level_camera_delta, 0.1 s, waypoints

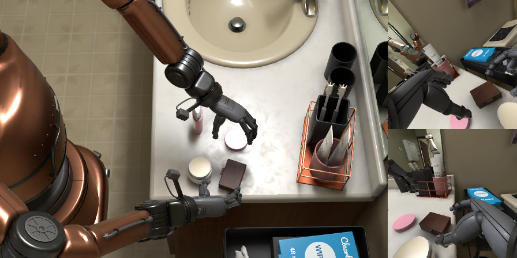R 44 1257 483, 29 61 74, 94 -2 -34, 61, tips 13 2 105, 20 76 105, 5 76 105, -8 34 55. L 71 1200 588, 6 94 -33, -97 14 21, 72, tips 12 3 105, 18 -81 105, 4 -82 105, -11 -82 102. Camera 1312, -2 89 45, 100 2 0

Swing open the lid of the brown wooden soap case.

R500501501500499500501t500500500i500500500m500500500r500500500 L494532458498512502500t500500500i500500500m500500500r500500500
